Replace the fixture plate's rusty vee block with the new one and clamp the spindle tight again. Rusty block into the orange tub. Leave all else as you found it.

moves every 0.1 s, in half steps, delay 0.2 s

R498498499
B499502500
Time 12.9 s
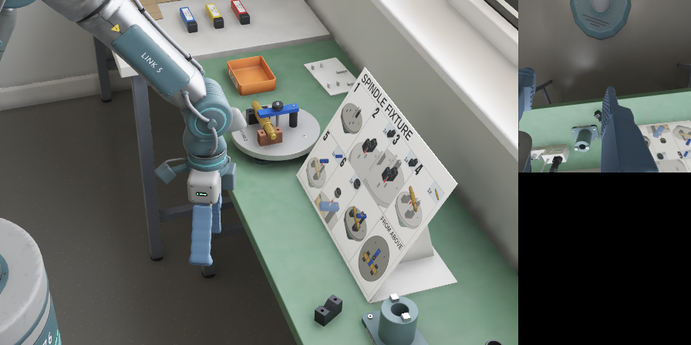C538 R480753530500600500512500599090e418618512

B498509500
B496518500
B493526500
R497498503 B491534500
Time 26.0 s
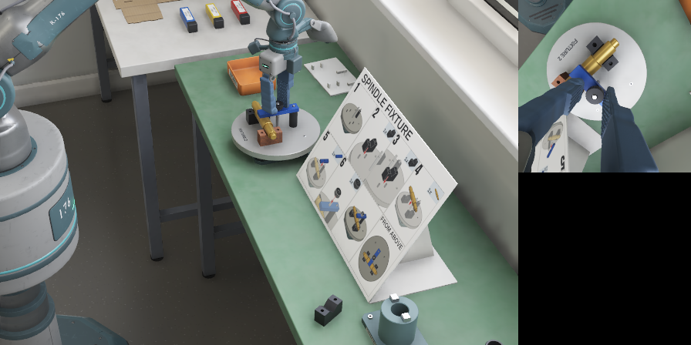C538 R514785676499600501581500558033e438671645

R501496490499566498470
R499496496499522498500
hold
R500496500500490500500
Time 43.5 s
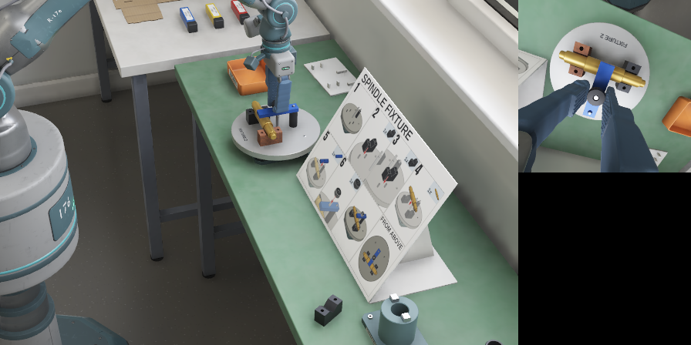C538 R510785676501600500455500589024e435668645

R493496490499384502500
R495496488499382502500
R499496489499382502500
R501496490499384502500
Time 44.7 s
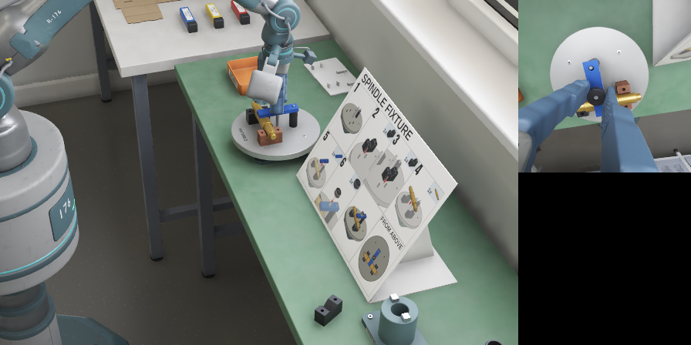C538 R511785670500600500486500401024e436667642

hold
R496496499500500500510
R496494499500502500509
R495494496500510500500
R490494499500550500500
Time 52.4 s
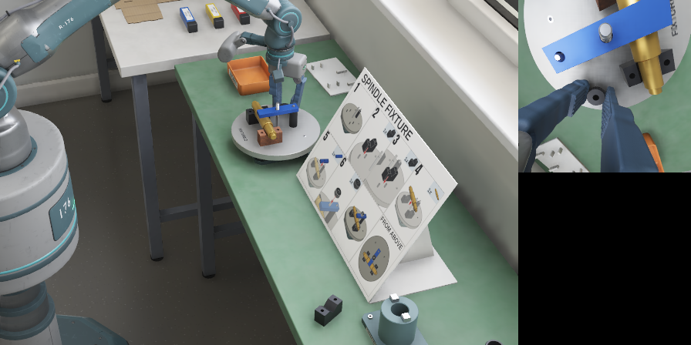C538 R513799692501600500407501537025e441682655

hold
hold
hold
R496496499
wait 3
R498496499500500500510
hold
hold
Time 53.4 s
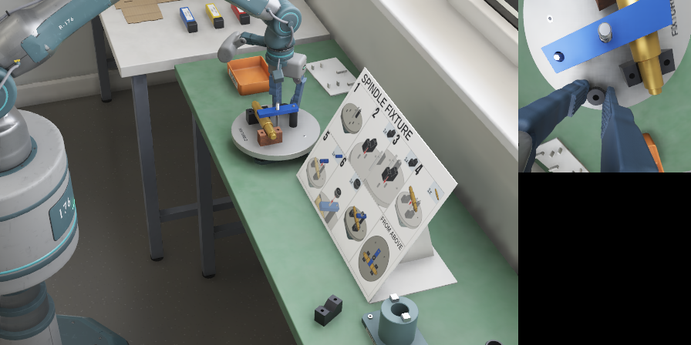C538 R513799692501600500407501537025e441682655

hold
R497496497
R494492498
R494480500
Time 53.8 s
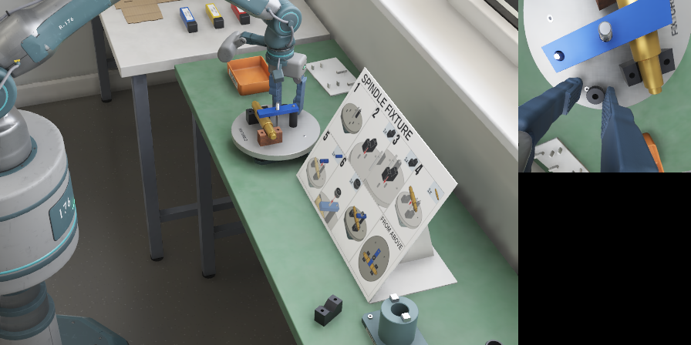C538 R513799692501600500407501537035e441682655

R496464501
R499448498502504499500
R500434494503510497500
R505434485506526493500
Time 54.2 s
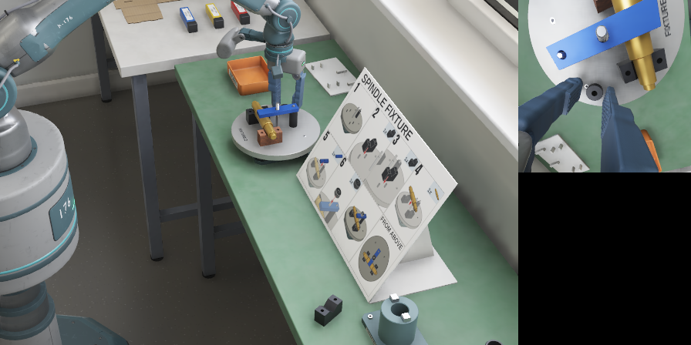C538 R513794692501600500407501537035e439678654

R511446476512548489500
R516462467515562484500
R516474465516566482500
R516482467518566482500
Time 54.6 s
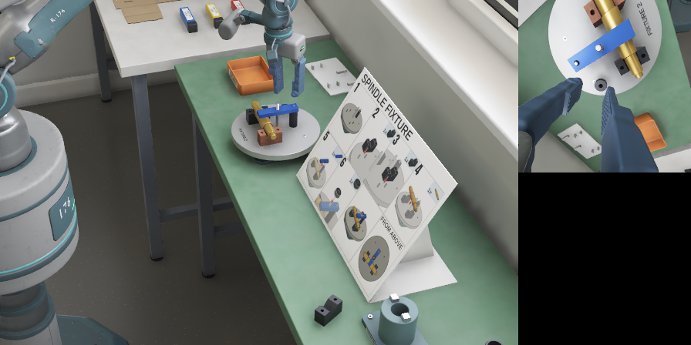C538 R514782690507600505417503556035e435670650

R516486465518564482500
R513496469513554483500
R506512481507534490500
R502518492504518495500
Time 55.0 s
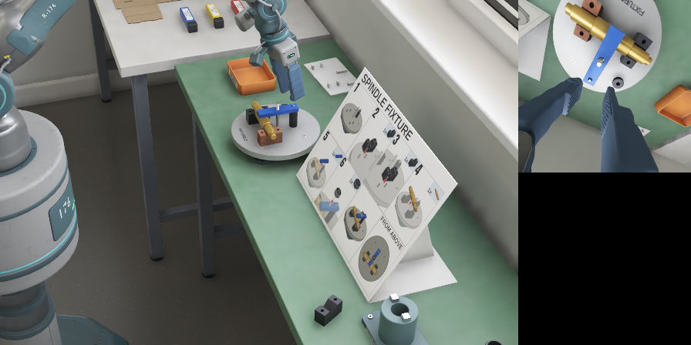C538 R518779682523597510455502589035e431662644

R501510496
hold
hold
R497504495
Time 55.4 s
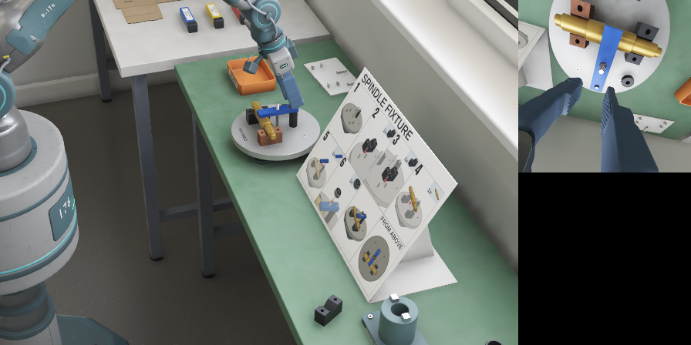C538 R520782680530595509471500596035e431662644

R499514496500500500496
R499522496
R499526498501500498494
R499524496
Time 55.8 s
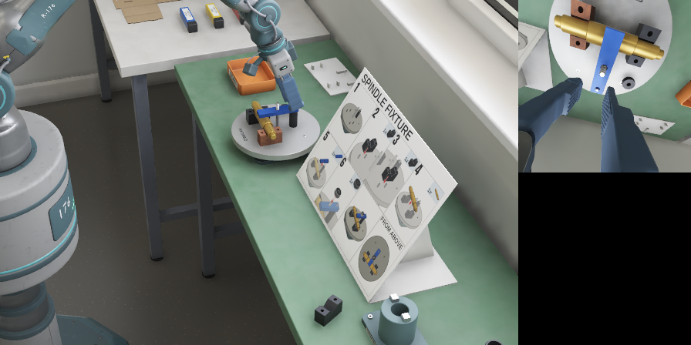C538 R520783679530595509471500596035e431663644

R499516496500500500500
R499506496
hold
hold
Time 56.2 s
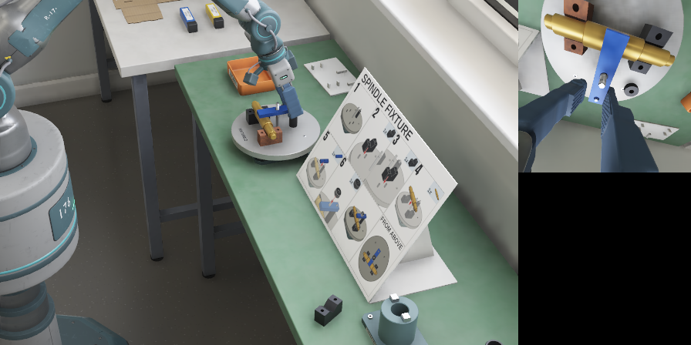C538 R520789679530595509471500596029e434665645

R498496499500500500471
hold
hold
hold
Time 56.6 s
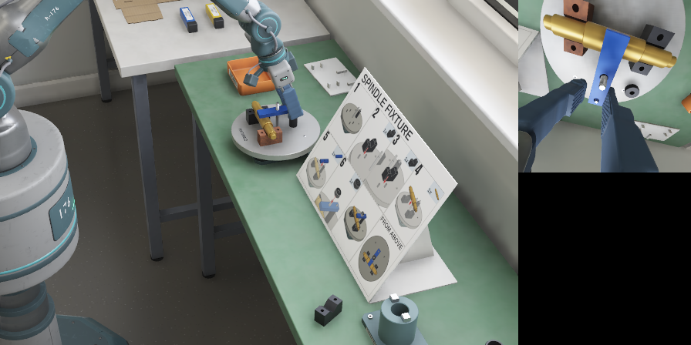C538 R520789679530595509471500596029e434665645

hold
hold
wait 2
R497480497
R497462497
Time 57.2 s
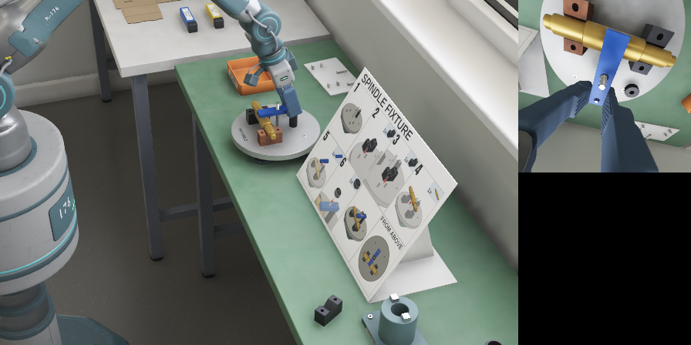C538 R520789679530595509471500596021e434665645

R496452499
R501456496500504500500
R520464483500520500500
R543472467500538500500
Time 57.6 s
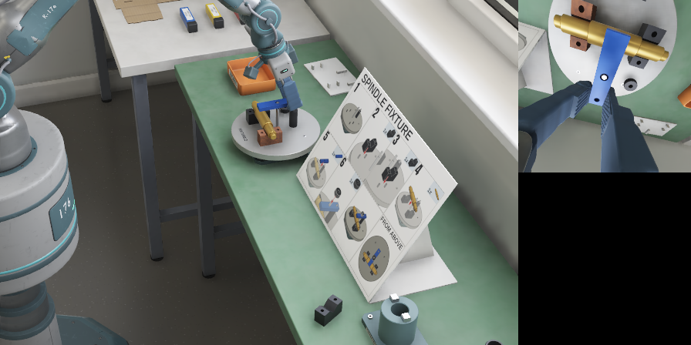C538 R520782679530595509471500596021e431662643

R566496453500554500500
R576520447500562500500
R569546449499560498500
R557562456499550498500
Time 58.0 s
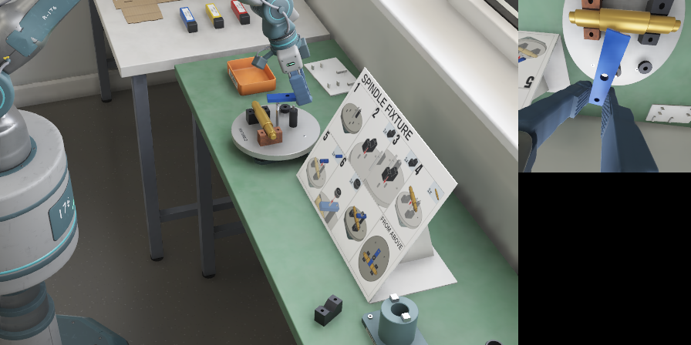C538 R529778673531595501497500600021e434665643

R533568472499530498500
R514566487499514498500
R501548496
R498530499501502498500
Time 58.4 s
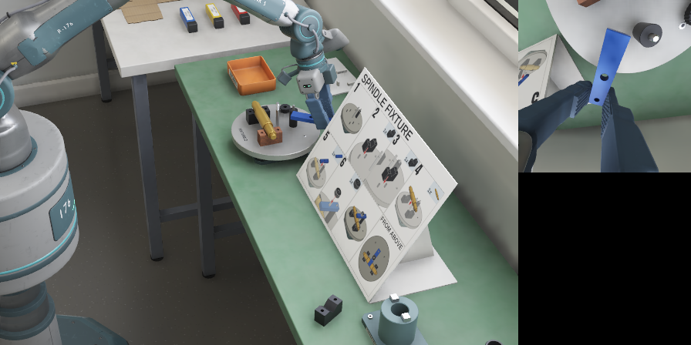C538 R542791664528595490533500594021e445681643

R498516499
R499510498
R499502498
hold
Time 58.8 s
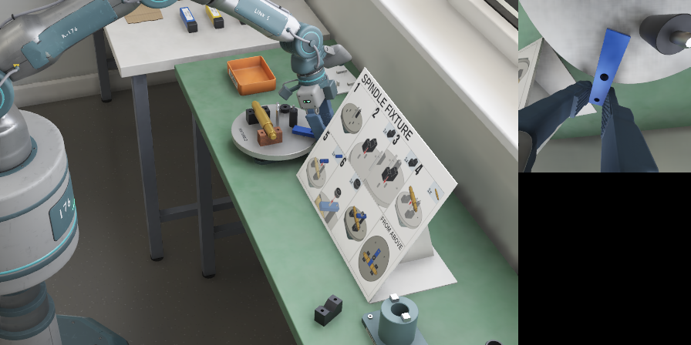C538 R542800664529595489536500593021e448686644

hold
R498496499500500500510
hold
hold
hold
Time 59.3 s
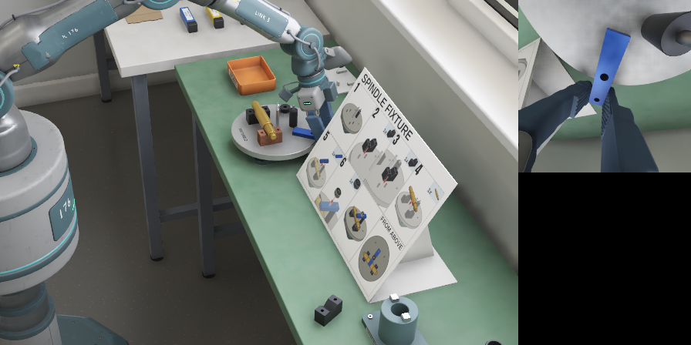C538 R542800664529595489536500593021e448687644

hold
R498492501
R499482502
R499472502
R498468499
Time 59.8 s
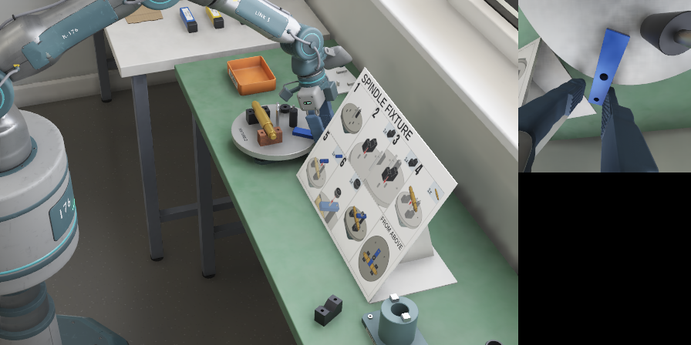C538 R543800664529595489535500593031e447686644

R496466499
R488458499502504499500
R474440503509514498500
R448436508517532499503
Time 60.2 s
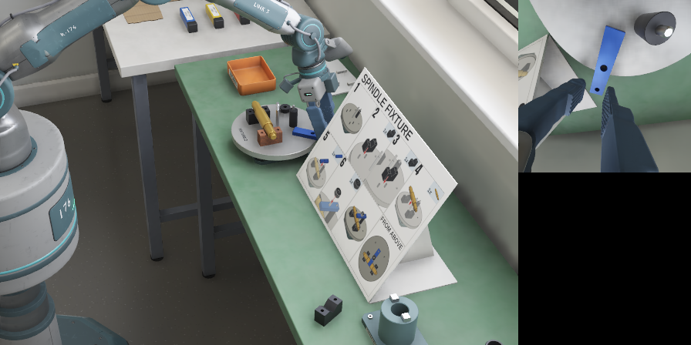C538 R543794664529595489535500593031e446683644

R421448514527550500500
R403460517534560499505
R399464518535564500500
R399476518535564502503
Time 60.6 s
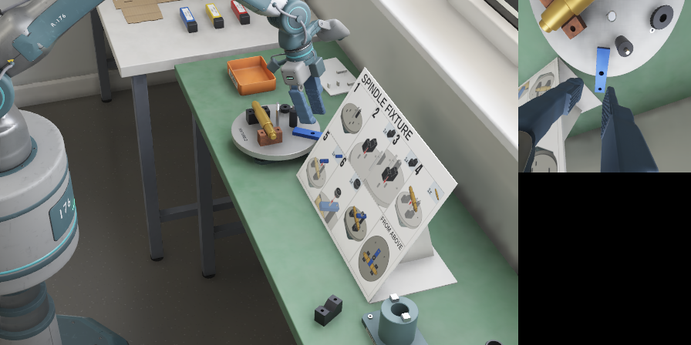C538 R532783666528596495556488582034e438669642

R401494519533564501500
R421516512525550501500
R456536508515526500500
R485536502506510502500
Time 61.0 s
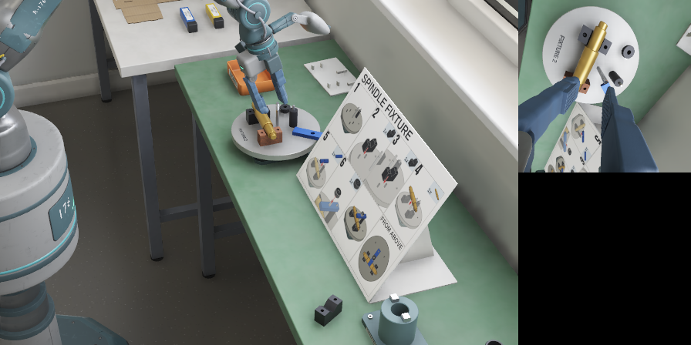C538 R508778671530595507588470536039e423653639

R494518498
hold
hold
hold
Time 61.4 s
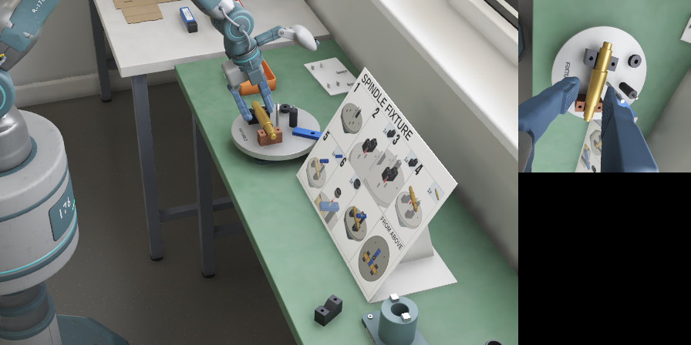C538 R505785671530595509591469528039e424654640

R506512502502498501500
R512524503502498501497
R510528501
R502522501501500498496
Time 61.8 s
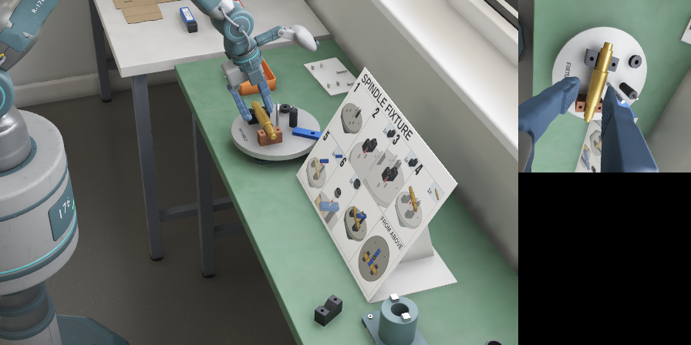C538 R506785672530595509591469528039e425655640

R496516499
R496514499
R499508498
hold
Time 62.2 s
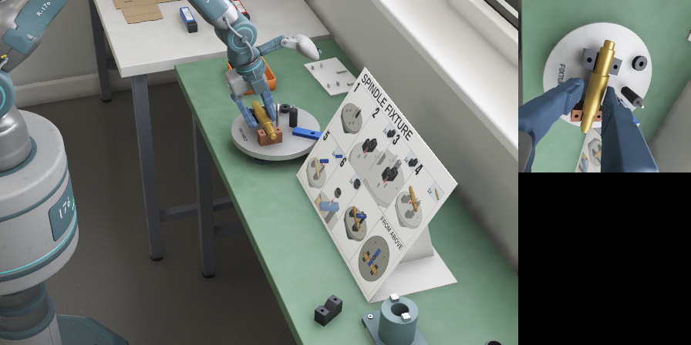C538 R507791672530595510591469528033e428659641

hold
R496498499500500500467
hold
hold
hold
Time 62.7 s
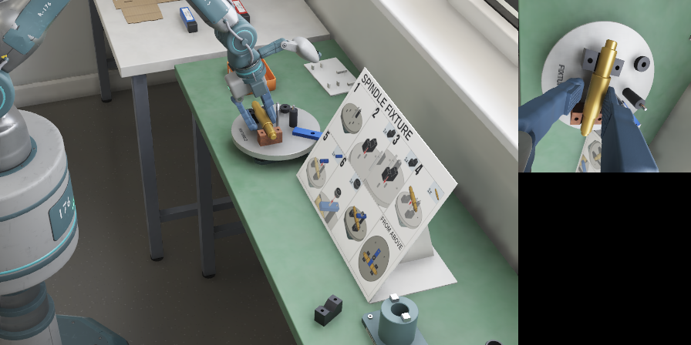C538 R507792672530595510591469528033e429659642

hold
hold
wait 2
R498486499
R496474499
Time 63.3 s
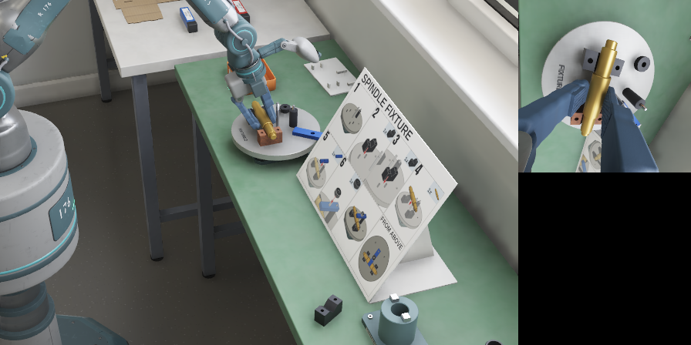C538 R507792672530595510591468528025e429659642

R493456496
R484450499500496500500
R467462521497480503500
R449488547492460506500
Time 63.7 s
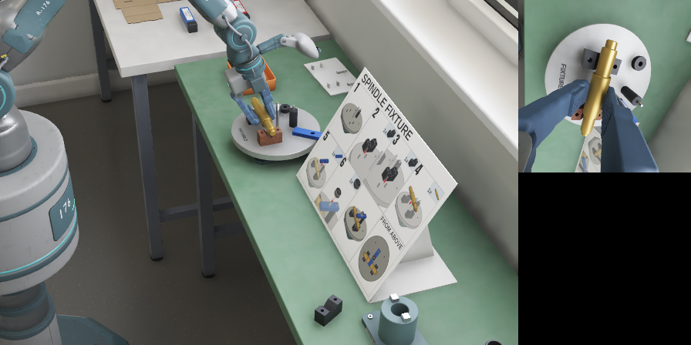C538 R506787672530595510590469529025e425655640

R452504569488440507500
R465506584488428507500
R487506588491424508500
R501504588495422509500
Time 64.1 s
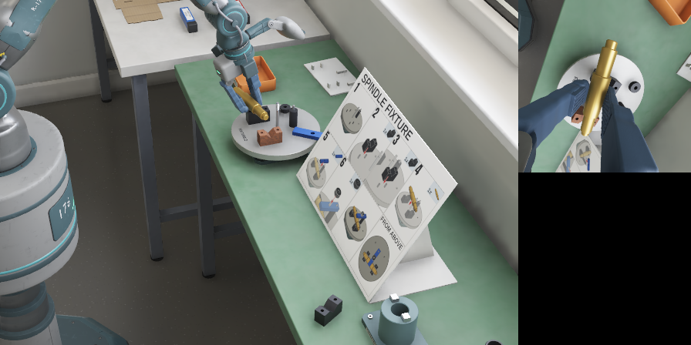C538 R498785681524596511580474555025e422654644

R514506587498420508500
R522504588498420506500
R528504588503420505500
R531508586505424504500
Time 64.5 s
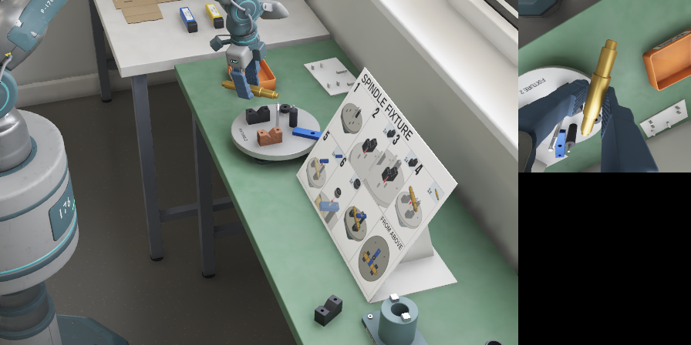C538 R497788700510598515536483592025e427663653

R527532571505436504500
R520554552506452502500
R510566528506472502500
R503562509
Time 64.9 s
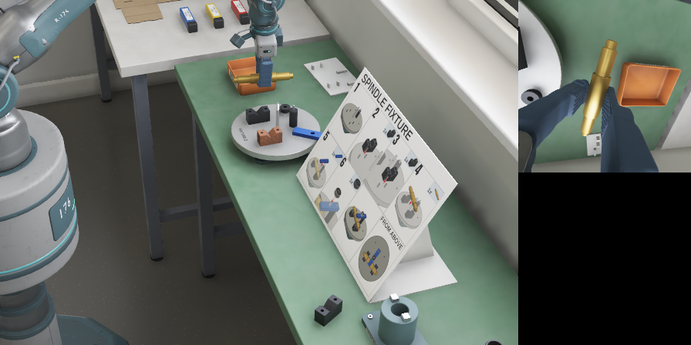C538 R503792719497598518483482597025e436680662

R500546500501498498500
R499526498501500498500
R499514498
R499510496
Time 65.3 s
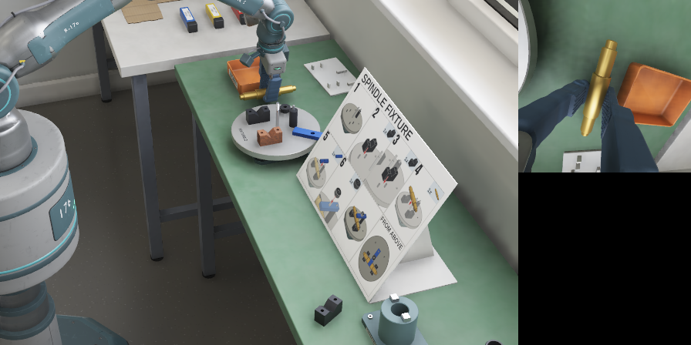C538 R505806723493598519470480593025e440693666

hold
hold
hold
R499496498500500500506
